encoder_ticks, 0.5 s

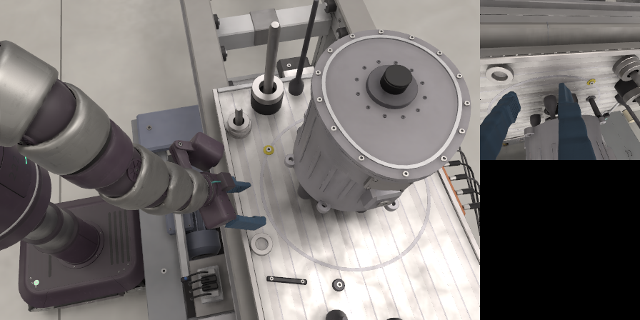R joints 28 19 -2 25 -90 -9 60, 643 -148 96, 49 22 -84, -22 97 13, 74. Torso joints 291. Camera 577 -437 906, 8 41 -91, 98 -19 0
2366,2262,2031,2334,1022,1950,2726,74,291

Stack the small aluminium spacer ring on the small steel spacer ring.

2466,2292,1992,2299,938,1952,2853,74,291
